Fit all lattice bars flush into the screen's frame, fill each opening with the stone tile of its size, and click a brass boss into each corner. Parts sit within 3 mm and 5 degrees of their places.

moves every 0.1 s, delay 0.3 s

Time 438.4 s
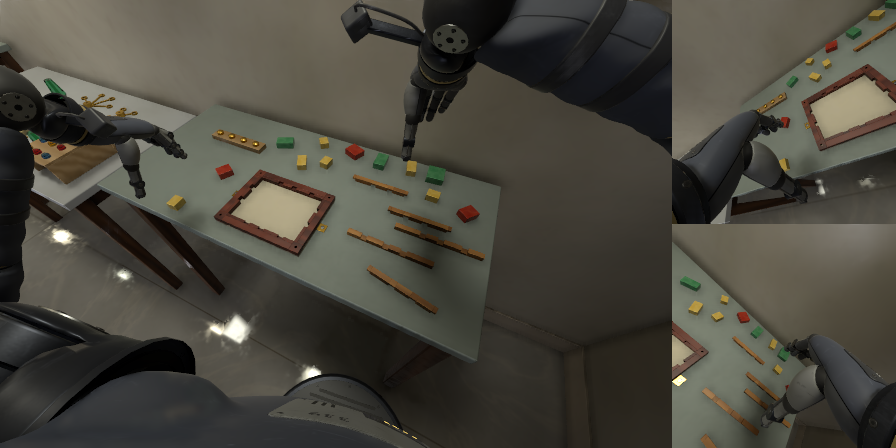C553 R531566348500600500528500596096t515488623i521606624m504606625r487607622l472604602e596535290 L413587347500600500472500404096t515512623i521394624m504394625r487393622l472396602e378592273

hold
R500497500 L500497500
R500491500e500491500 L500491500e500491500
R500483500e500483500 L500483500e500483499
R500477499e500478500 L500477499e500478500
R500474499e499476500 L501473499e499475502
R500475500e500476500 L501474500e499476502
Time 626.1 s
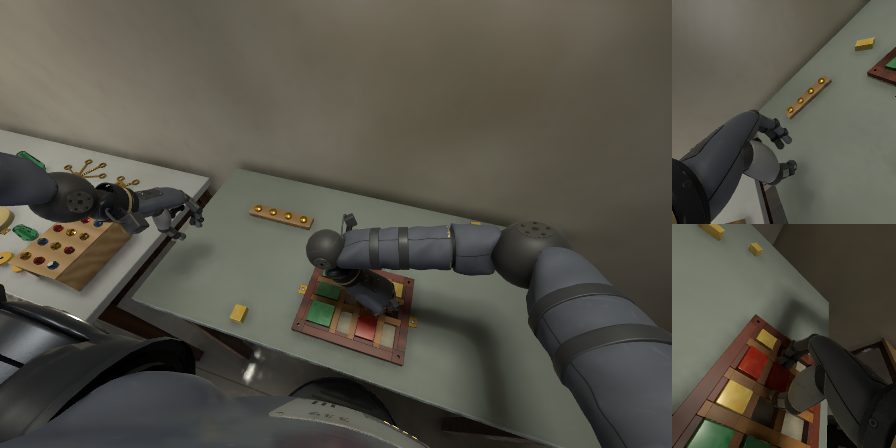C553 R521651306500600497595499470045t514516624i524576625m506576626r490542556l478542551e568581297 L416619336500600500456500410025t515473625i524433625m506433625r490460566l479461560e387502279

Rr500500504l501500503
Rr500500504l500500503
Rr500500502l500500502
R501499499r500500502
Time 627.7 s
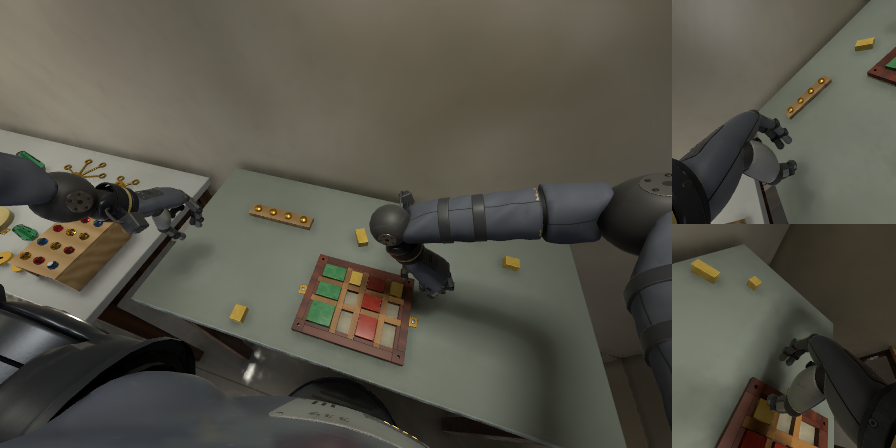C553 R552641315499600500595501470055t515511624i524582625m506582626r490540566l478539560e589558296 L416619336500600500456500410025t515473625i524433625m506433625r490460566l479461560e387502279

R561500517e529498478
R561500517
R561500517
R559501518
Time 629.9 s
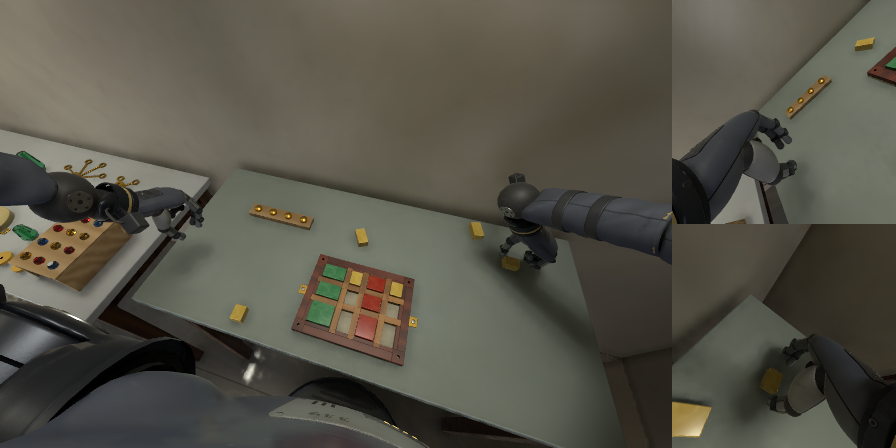C553 R618649335500600500595501468054t515512624i524581625m506581626r490540566l478539560e614558278 L416619336500600500456500410025t515473625i524433625m506433625r490460566l479461560e387502279

R500501499t500504500i500495500m500495500
Rt500504500i500495500m500495500
Rt500504500i500495500m500495500
Rt500504500i500494500m500495500
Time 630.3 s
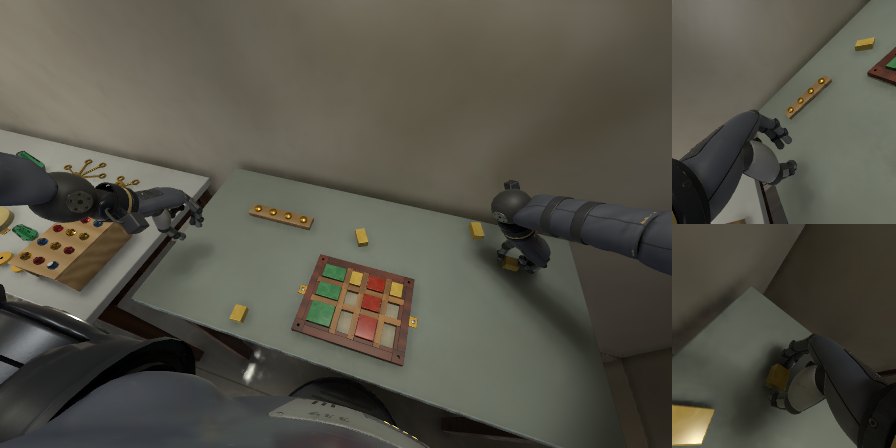C553 R617654335500600499594500466040t515519624i524573625m506573625r490540566l478539560e613561279 L416619336500600500456500410025t515473625i524433625m506433625r490460566l479461560e387502279

Rt500501500i499499500m500499500
Rt501511498i499495499m500496499r500500499l501501499
Rt502523494i498491497m499491496r500500497l501500497
Rt502529491i498486496m499488495
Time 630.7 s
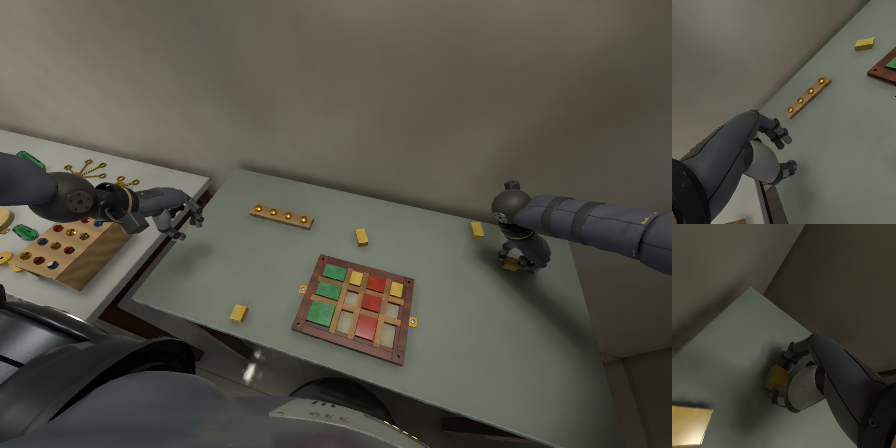C553 R617653335500600500594500466033t515520625i524568626m506569626r490540566l478539560e613561279 L416619336500600500456500410025t515473625i524433625m506433625r490460566l479461560e387502279

R500499500r500500497l501500497
R500492500t502528491i499484495m500486495r500500497l501501497
R499484500500499499500
R491476498500494499500r500500497l500500498
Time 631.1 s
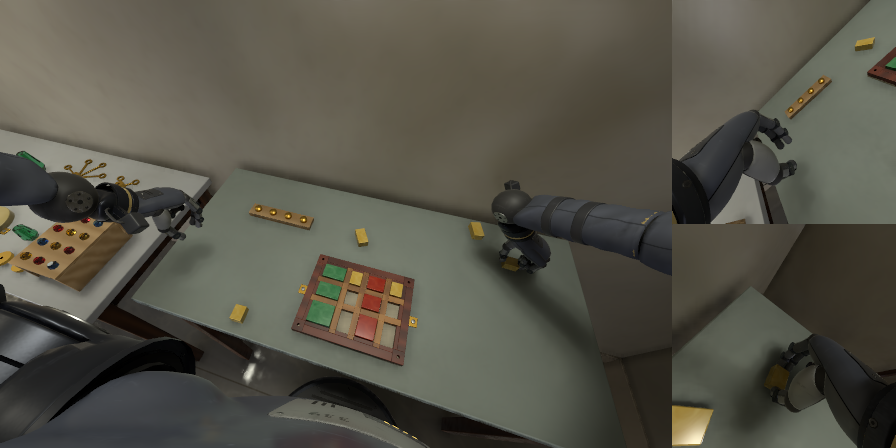C553 R617654335499600500594500466030t515523624i523568625m506568625r490540563l479539557e613561279 L416619336500600500456500410025t515473625i524433625m506433625r490460566l479461560e387502279

R481471495500488500500i498485496r500501497l500500498
R465476492500481500500
R450484488500478500500
R441492487500476500500r500501498l500501498e494487506
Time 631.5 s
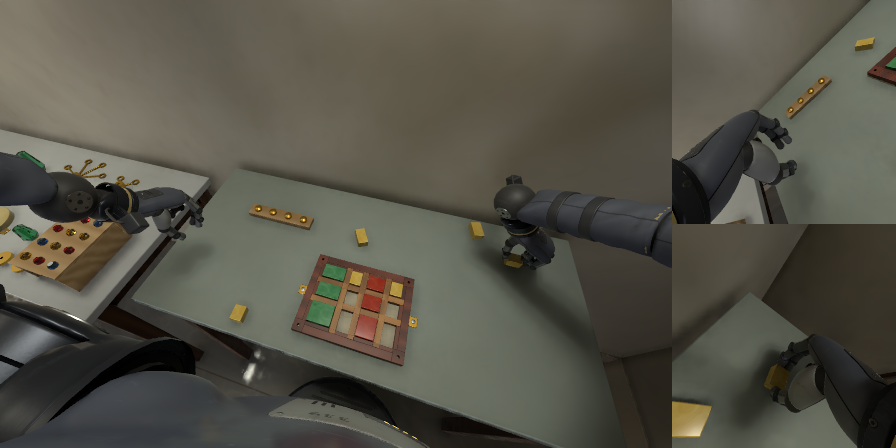C553 R615646334500600500596500472030t515523624i524568625m507568625r490540560l479540554e615555277 L416619336500600500456500410025t515473625i524433625m506433625r490460566l479461560e387502279

R439497487500475501500
R439500487499475501500
R439500486500476500500t503528491r499501499l500501499
R439500486500476500500
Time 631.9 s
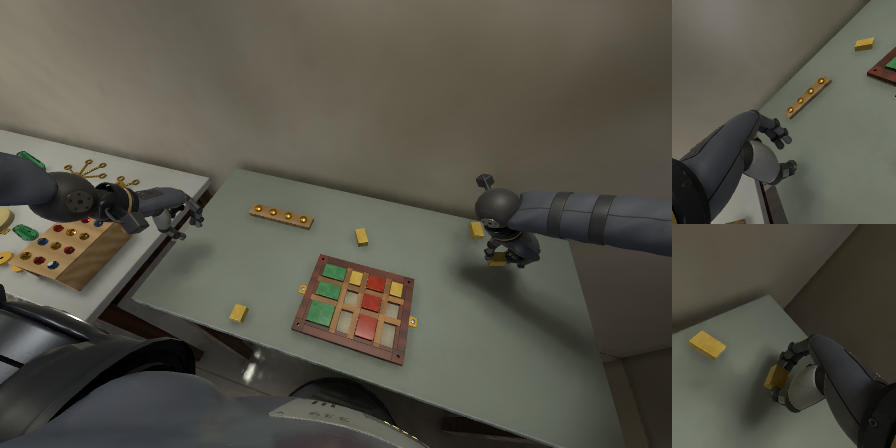C553 R593639329501600500600499506030t515523624i524568626m507568625r490541557l479540552e613549279 L416619336500600500456500410025t515473625i524433625m506433625r490460566l479461560e387502279

R439500486500475501500
R439500486500475501500
R440500486499475500500
R440500486499475500500
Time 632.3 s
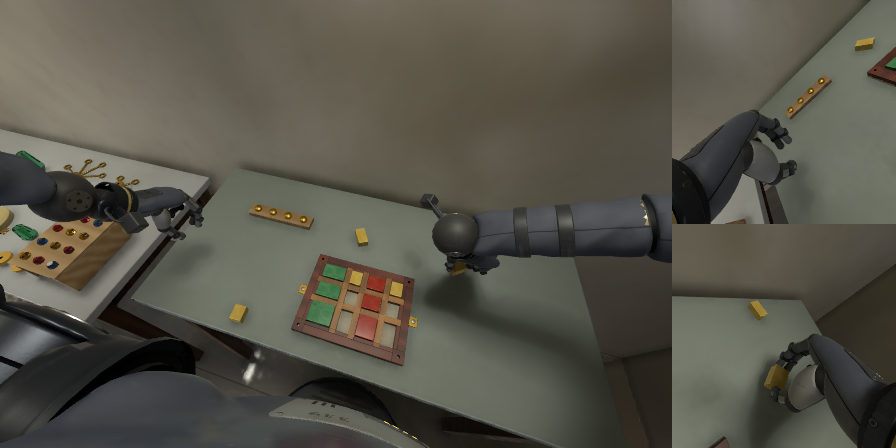C553 R570639324501600500593499537030t515523624i524568626m507568625r490542556l478541551e607549285 L416618336500600500456500410025t515473625i524433625m506433625r490460566l479461560e387502279

R439500486500475501500e469513516
R440500486500476501500e467515515
R442501487500477500500e465512514
R448503488500478500500e464508512 Le499500500
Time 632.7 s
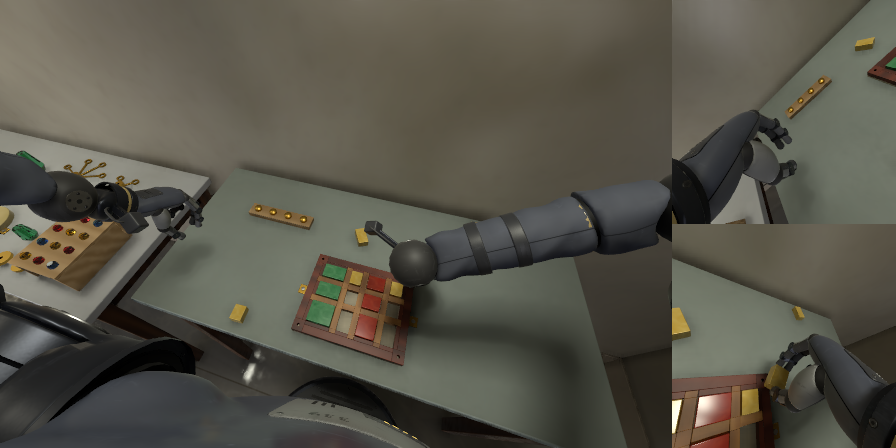C553 R543639318501600500572500569030t515523624i524568626m507568625r490542556l478541551e593550294 L416619336500600500456500410025t515473625i524433625m506433625r490460566l479461560e387502279

R455506490500481501500
R468513492500486501500
R480515495500490501500e487516501
R492511498e497514499
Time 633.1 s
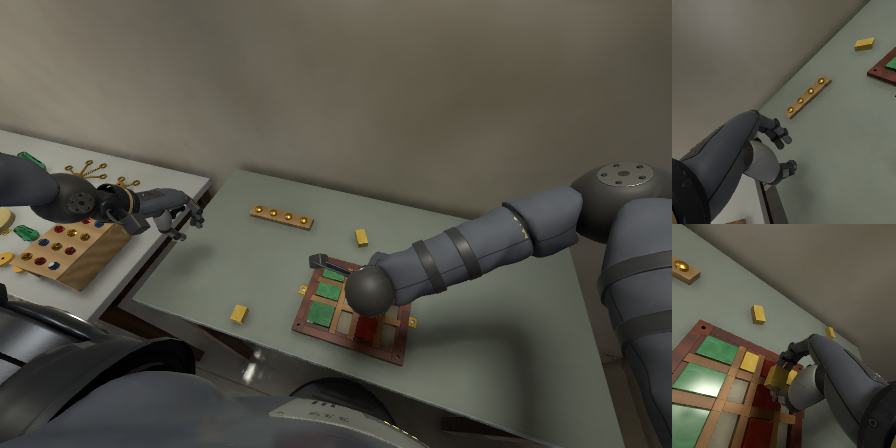C553 R516641311501600500541500591030t515523624i524568626m507568625r490542556l478541551e574557301 L416619336500600500456500410025t515473625i524433625m506433625r490460566l479461560e387503279

hold
R501500500
hold
hold
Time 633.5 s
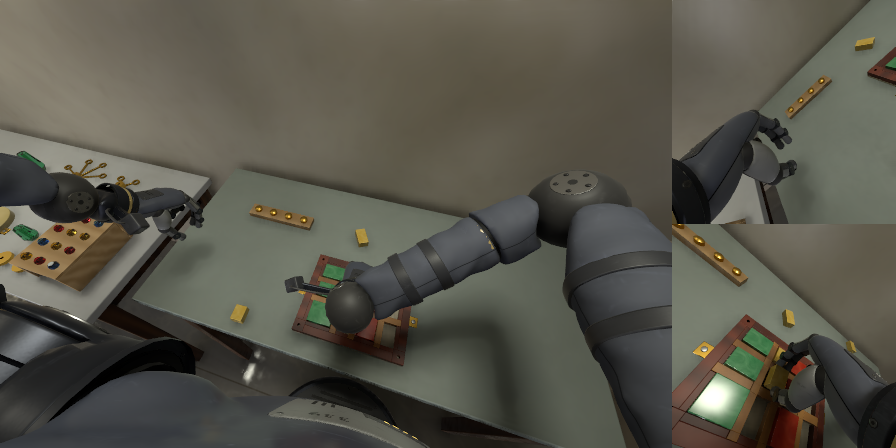C553 R508646310500600500529500596030t515523624i524568626m507568625r490542556l478541551e571562301 L416619336500600500456500410025t515473625i524433625m506433625r490460566l479461560e387502279

hold
R502502501497500506500
R503504502495501511500
R503505501496501508500
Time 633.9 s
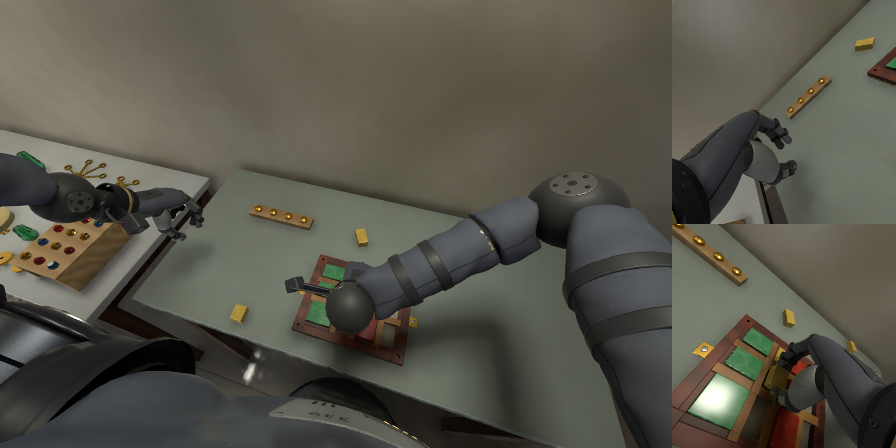C553 R508646310500600500529500596030t515523624i524568626m507568625r490542556l478541551e571562301 L416619336500600500456500410025t515473625i524433625m506433625r490460566l479461560e387502279

R502505500
R502503501
R503501502
R502501502501500499500
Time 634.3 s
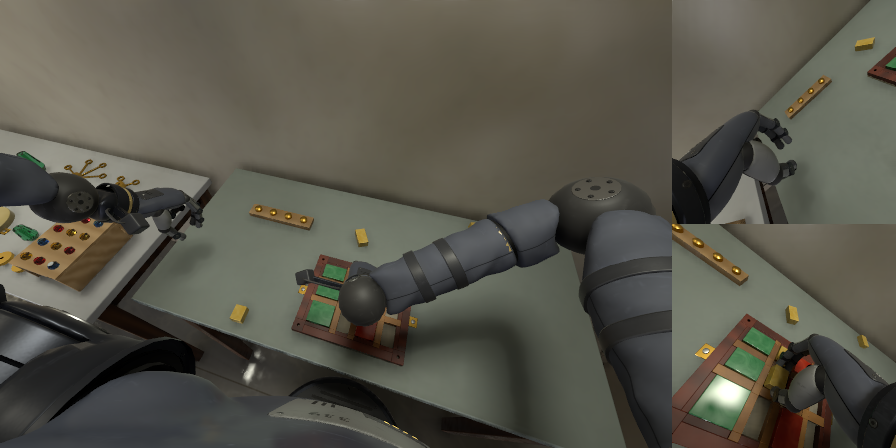C553 R509648310489599494530509595030t515523624i524568626m507568625r490542556l478541551e578563299 L416619336500600500456500410025t515473625i524433625m506433625r490460566l479461560e386502279

R500503500501500497500
R497506498503500492500
R495507498505500488500e474512505
R495505498504500491500t504528491r500501500e482513502
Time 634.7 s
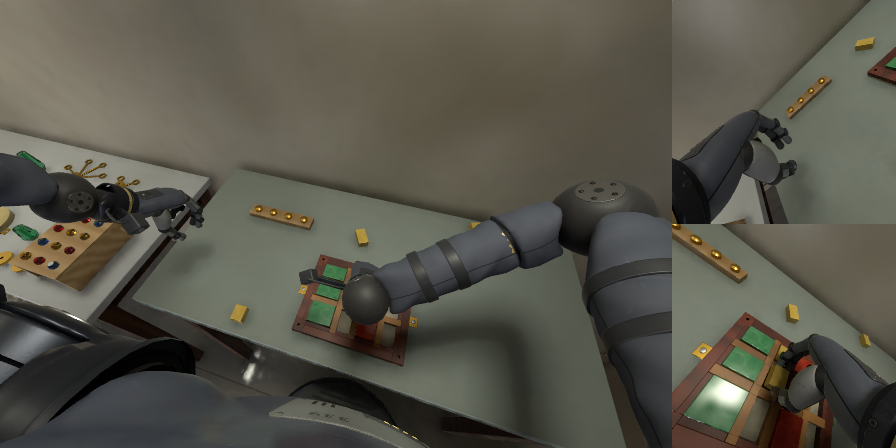C553 R510649310491599495530507595030t515523624i524568626m507568625r490542556l478541551e577563299 L416619336500600500456500410025t515473625i524433625m506433625r490460566l479461560e387502279

hold
hold
hold
Rt503522494i498488496m499490496
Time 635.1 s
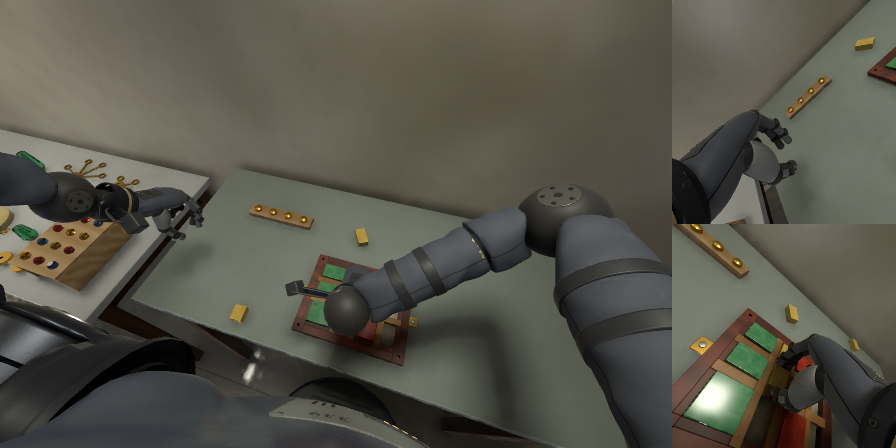C553 R509651310503600500530499595030t515523624i524568626m507568625r490543556l478542551e570567300 L416619336500600500456500410025t515473625i524433625m506433625r490460566l479461560e387502279

Rt500508499i499496499m500497499e503504499
Rt499499500i500501500m500501500
Rt500498500i500502500m500502500
Rt500497500i500503500m500503500e502503499
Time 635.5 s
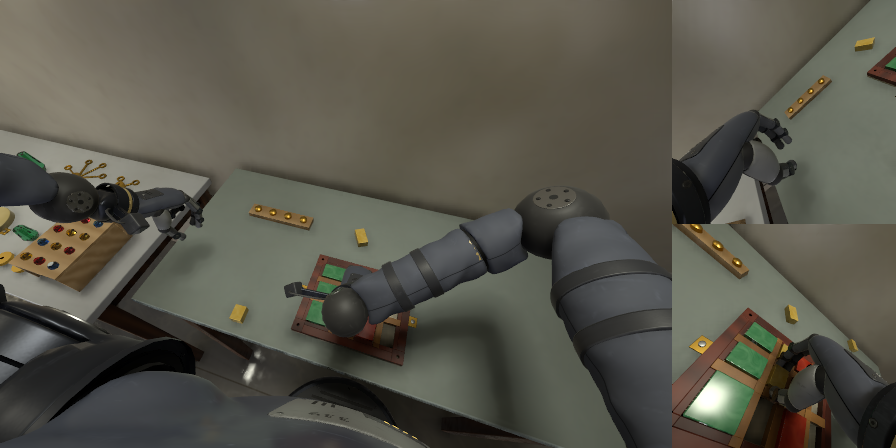C553 R509651310503600500530499595030t516523624i524568625m506568625r490543556l478541551e570568300 L416619336500600500456500410025t515473625i524433625m506433625r490460566l479461560e387502279

Rt500497500i500504500m500504500
Rt500498500i500504500r500499501l500500501
Rr500499502l500499502
hold
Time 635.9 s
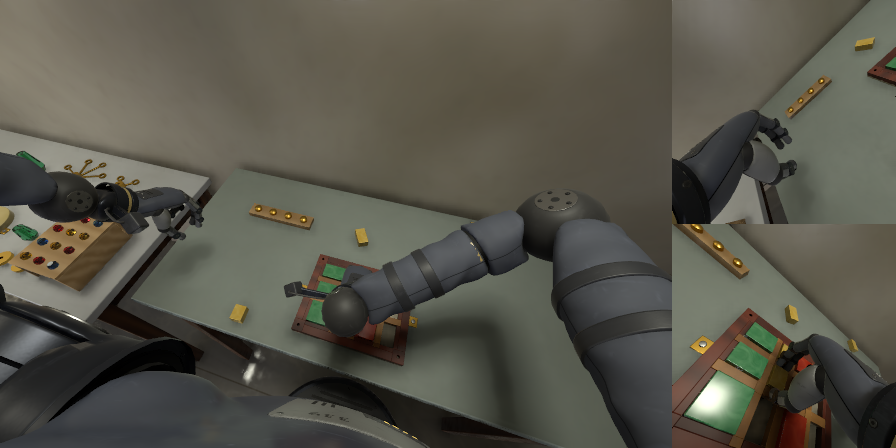C553 R509651310503600500530499595036t515520624i524571626m506571625r490543556l478541551e571569300 L416619336500600500456500410025t515473625i524433625m506433625r490460566l479461560e387502279

Rr500500502e503503499
R500499501i500502500r500500501
R501496500m500502500e504501499
R501491500m500501500e505499499
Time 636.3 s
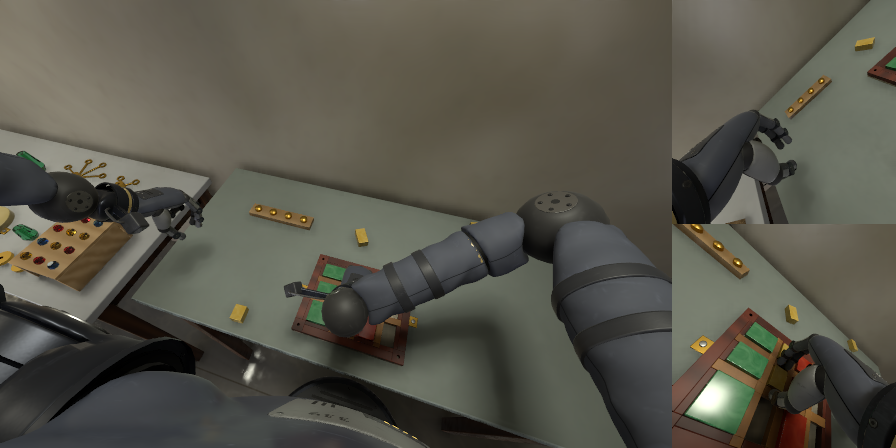C553 R509651310503600500530499595040t515518624i524573625m507573625r490542558l478541552e571569300 L416619336500600500456500410025t515473625i524433625m506433625r490460566l479461560e387502279

R500483500500500501500t500501500r500499502l501500502
R500478500500500503500i500499500r500500503l500500503
R501485499r500501503l500500503
R501495500r500501503l500500503
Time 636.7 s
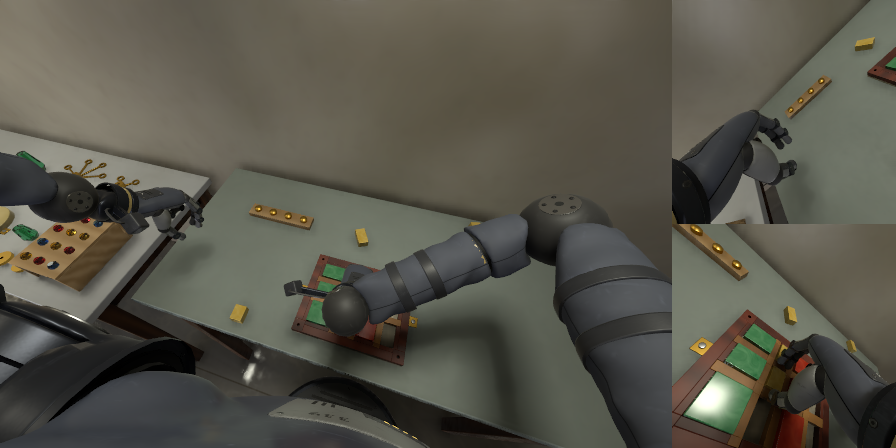C553 R509648310503600500530499595041t515518624i524575625m507574625r490542559l478540553e573569300 L416619336500600500456500410025t515473625i524433625m506433625r490460566l479461560e387502279

R500499500r500500502
Rr500500502
Rr500499501l501500501
Rr500499501
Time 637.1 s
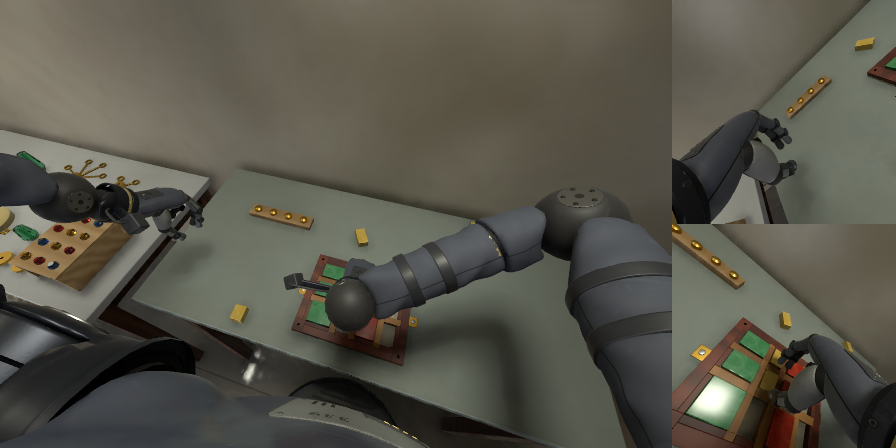C553 R509643310500600500530500595040t515519624i524574625m507574625r490542563l478540557e575566300 L416619336500600500456500410025t515473625i524433625m506433625r490460566l479461560e387502279

R505499502500499500500t500492500i500509500m500508500r500499501l500500501
R513497507t500486500i500515500m500515500r500499501l500499501
R524497513500498500500m500513500r500499501
R534498518500498500500r500499501
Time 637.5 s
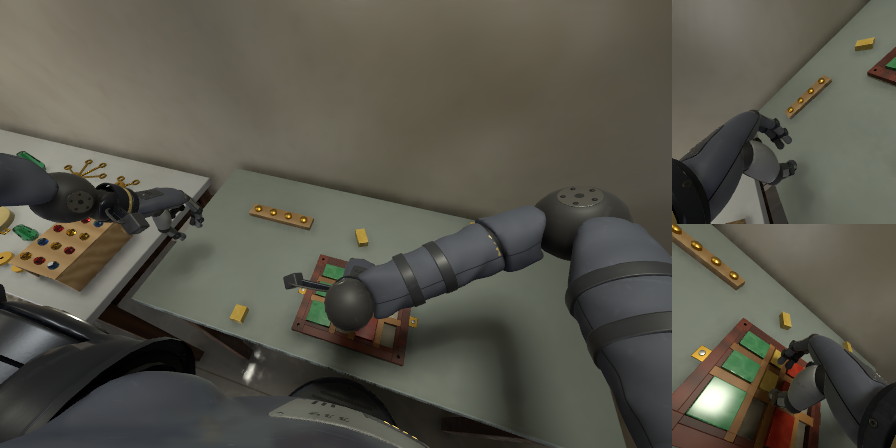C553 R509643310500600500530500596043t515518624i524576626m507576625r490541565l478540558e576566299 L416619336500600500456500410025t515473625i524433625m506433625r490460566l479461560e387502279

R542498523500497500500r500500501l501500501
R549499527500496501500
R553499529500496501500
R554499529500496500500
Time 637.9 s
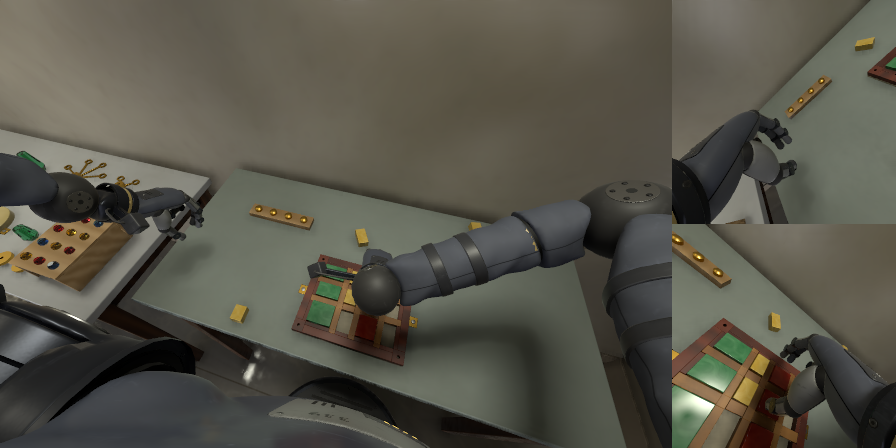C553 R523642318501600500526500596068t515506624i524589625m507588625r490540566l478539559e589560295 L416619336500600500456500410025t515473625i524433625m506433625r490460566l479461560e387502279

R554499529500496500500
R554500529500497500500
R554500529500497500500
R553500529500496500500e525499475
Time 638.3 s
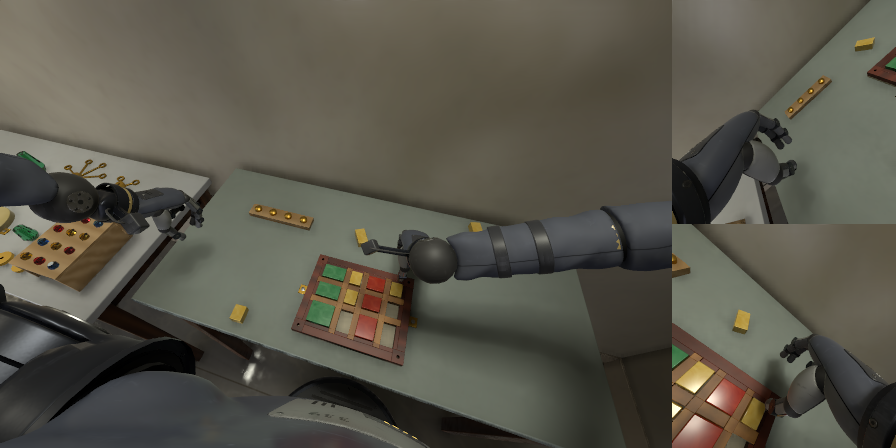C553 R546642331500600500520500598069t515505624i524589625m507589625r490540566l479539560e607552284 L416619336500600500456500410025t515473625i524433625m506433625r490460566l479461560e387502279

R553500530500496500500e520501478
R554500529501496500500e517506480
R554500529501496500500e512504485
R553501528500497500500e507504491
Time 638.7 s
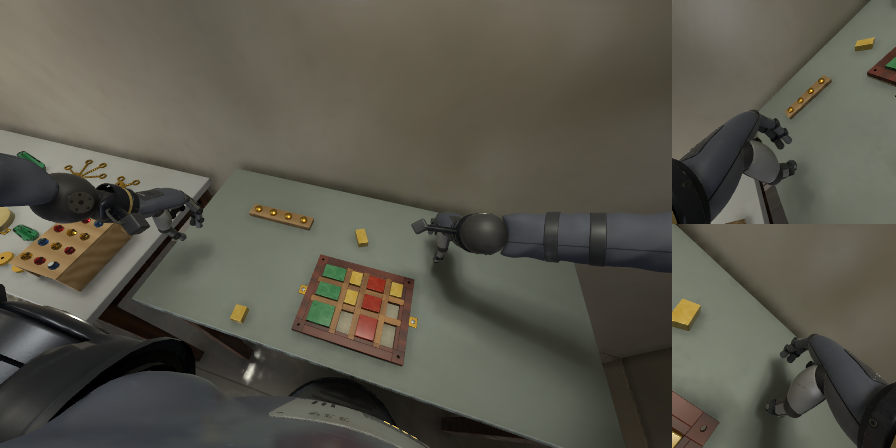C553 R569642344500600499515501599069t515505624i524589625m507589625r490540566l479539560e618551274 L416619336500600500456500410025t515473625i524433625m506433625r490460566l479461560e387502280

R548501527501497499500e503506496
R542505524501497499500e499504501
R534509519500497500500e496507505
R523514513500498500500e496515505
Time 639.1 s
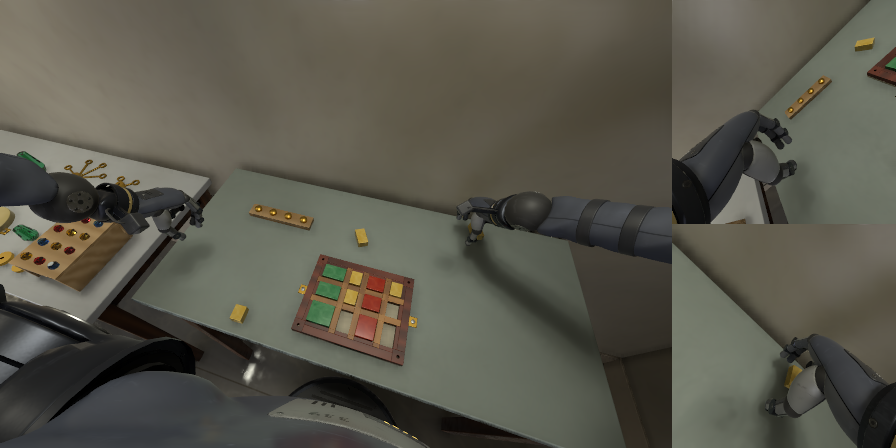C553 R591642356500600500510500600069t515505624i524589625m507589625r490540566l479539560e621553270 L416619336500600500456500410025t515473625i524433625m506433625r490460566l479461560e387502279

R513514507e498515501
R505507502501499499500e500508499
R501501500e501503498
hold
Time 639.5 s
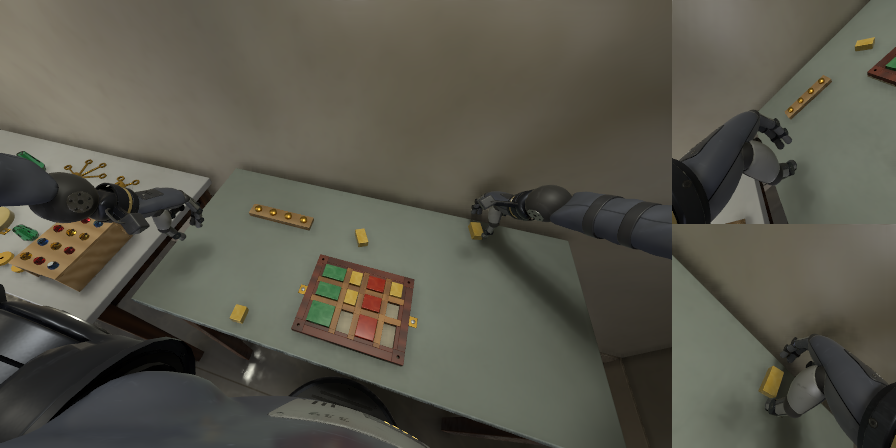C553 R602647362500600500507500600069t515505624i524589625m507589625r490540566l479539560e620557272 L416619336500600500456500410025t515473625i524433625m506433625r490460566l479461560e387502279

hold
R500509499499500500500t500506500i500495500m500495500
R500516499
R500516499i500495500m500495500
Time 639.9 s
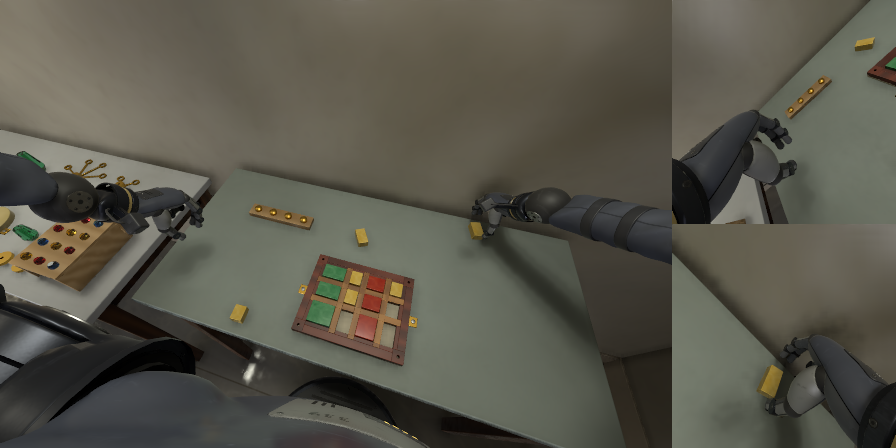C553 R603647362500600500506500600069t515505624i524589625m507589625r490540566l479539560e620558271 L416619336500600500456500410025t515473625i524433625m506433625r490460566l479461560e387502279

R500510500500501500500t500505500i500495500m500495500
R499505500i500495500m500495500
Rt499504500i500495500m500495500
R500500500t499504500i500495500m500495500
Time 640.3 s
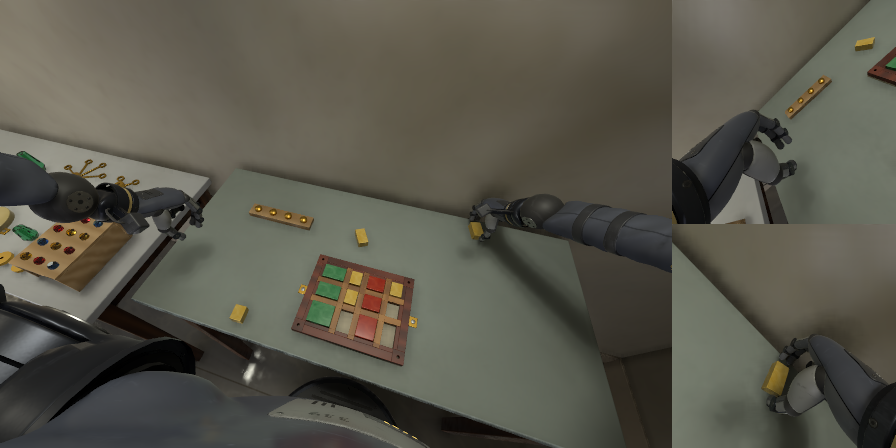C553 R603653362500600499507501600057t516511624i524583625m507583625r490540566l479539560e618562273 L416619336500600500456500410025t515473625i524433625m506433625r490460566l479461560e387502279

Rt500504500i500495500m500495500
Rt500499500i500495500m500498500
Rt500505499i499498499m500498499
Rt501517497i499494499m500493498r500500497l500500498
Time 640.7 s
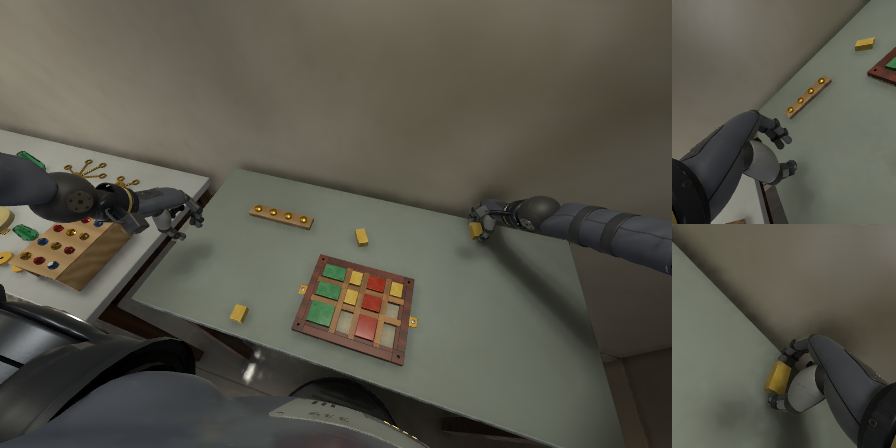C553 R603654362500600499507501600047t515515624i524577626m507577626r490540566l479539560e618562273 L416619336500600500456500410025t515473625i524433625m506433625r490460566l479461560e387502279

Rt502529494i499489498m499489497
Rt502529494i499487498m499487497r500500497l501500497
R500498500t502529493i499485497m499485496r500500497
R500492500i499484497r500500497l501501498
R499485499500501500500r500500497l500500498
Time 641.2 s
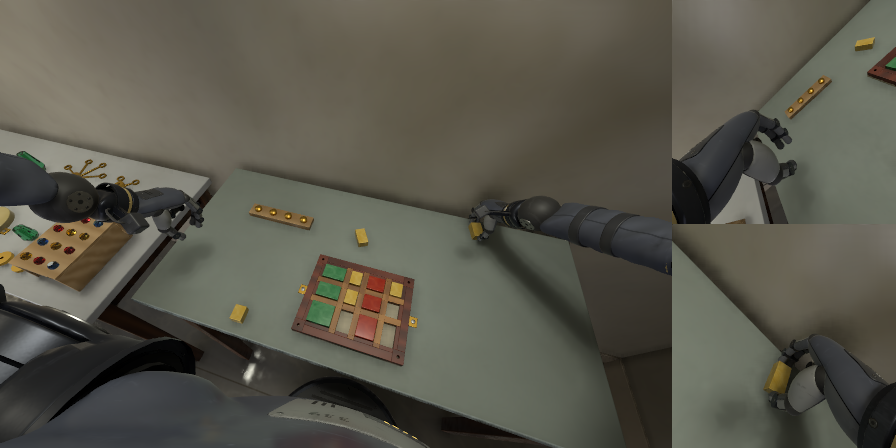C553 R603654362500600499507501600044t515517624i524576625m506576625r490540564l479539558e618562273 L416619336500600500456500410025t515473625i524433625m506433625r490460566l479461560e387502279

R494477496500510500500r500500497l500500498
R487473491500521500500
R479476486500528500500r500501497l500501498
R472484482500530500500
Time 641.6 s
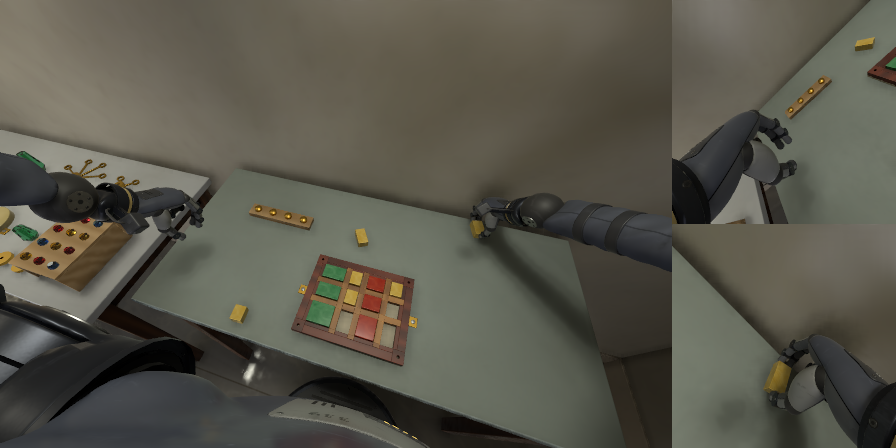C553 R602650361500600499509501600044t515517624i524576625m506576625r490540561l479540555e620559271 L416619336500600500456500410025t515473625i524433625m506433625r490460566l479461560e387502279

R468490480500531500500
R466495479500532500500i498485497r500501498l500501498e485502518
R466499478499532500500e480503523
R466501477499531499500
